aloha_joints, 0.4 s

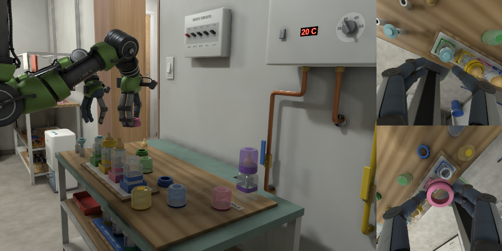R joints 0 -10 132 26 -91 144, 410 -175 240, -1 -2 -100, -72 -69 2, 48, tips 0 -33 145, 12 32 147, -12 33 146. L joints -7 -12 127 35 -93 127, 388 118 203, -1 -1 -100, 37 -93 1, 49, tips 0 34 145, 12 -33 146, -12 -32 147. Torso joints 689. Base. Camera 11 -1039 400, 57 80 -18, 81 -58 2
[-0.124, -0.213, 2.216, 0.609, -1.615, 2.223, 0.39, 0.000, 0.034, 0.145, 0.012, -0.033, 0.146, -0.012, -0.032, 0.147, -0.003, -0.183, 2.312, 0.446, -1.591, 2.508, 0.38, 0.000, -0.033, 0.145, 0.012, 0.032, 0.147, -0.012, 0.033, 0.146, 0.689, 0.000, 0.000, 0.000]

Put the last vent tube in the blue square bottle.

[0.273, -0.239, 2.146, 0.701, -1.733, 1.905, 0.39, 0.000, 0.034, 0.145, 0.012, -0.033, 0.146, -0.012, -0.033, 0.147, -0.276, -0.238, 2.201, 0.293, -1.338, 2.712, 0.26, 0.000, -0.026, 0.144, 0.012, 0.026, 0.146, -0.012, 0.027, 0.145, 0.689, 0.000, 0.000, 0.000]
